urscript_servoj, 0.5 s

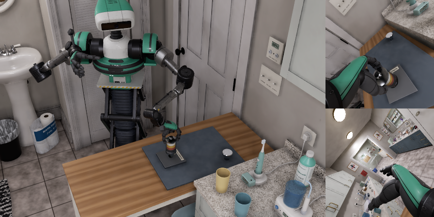R joints 76 41 -44 118 -144 58 -44, 526 -22 625, 43 90 0, 90 -43 -3, 96, tips 15 -12 123, 21 106 124, 4 106 125, -13 107 122, -28 104 102. L joints 73 47 -82 82 61 -116 150, 475 349 148, -1 0 -100, 47 -88 -1, 54, tips 15 -11 124, 24 -81 125, 7 -81 125, -10 -40 66, -21 -40 59. Torso joints 355. Base. Camera 1957 417 1390, -82 -6 -57, -7 100 -1
servoj([1.3243, 0.7138, -0.7681, 2.0656, -2.5084, 1.0048, -0.7758]) # right
rq_move(0) # right
set_thumb([0.015, -0.012, 0.123]) # right
set_index([0.021, 0.106, 0.124]) # right
set_middle([0.004, 0.106, 0.125]) # right
set_ring([-0.013, 0.107, 0.122]) # right
set_little([-0.028, 0.104, 0.102]) # right
servoj([1.2760, 0.8116, -1.4325, 1.4284, 1.0579, -2.0231, 2.6189]) # left
rq_move(111) # left
set_thumb([0.015, -0.011, 0.124]) # left
set_index([0.024, -0.081, 0.125]) # left
set_middle([0.007, -0.081, 0.125]) # left
set_ring([-0.010, -0.040, 0.066]) # left
set_little([-0.021, -0.040, 0.059]) # left
set_torso([0.355])
set_base([0.000, 0.000, 0.0000])

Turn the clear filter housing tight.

servoj([1.3264, 0.7103, -0.7699, 2.0660, -2.5110, 1.0084, -0.7745]) # right
servoj([1.2819, 0.9068, -1.4839, 1.6100, 0.9374, -1.9101, 2.3897]) # left
rq_move(155) # left
set_thumb([0.016, -0.034, 0.121]) # left
set_index([0.023, -0.073, 0.125]) # left
set_middle([0.006, -0.072, 0.123]) # left
set_ring([-0.010, -0.040, 0.061]) # left
set_little([-0.021, -0.040, 0.056]) # left
